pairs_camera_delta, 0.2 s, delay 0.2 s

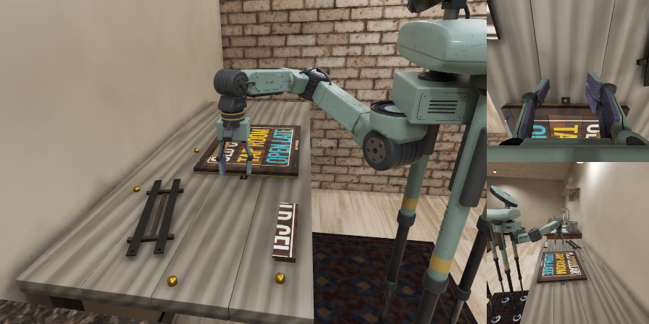R -22 17 911, 4 90 43, -98 -4 18, 64. Base. Camera 479, -4 -90 -42

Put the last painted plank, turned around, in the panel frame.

position x=+29 y=+20 z=-43 | base forward=+0 left=+0 turn_left=+0.0
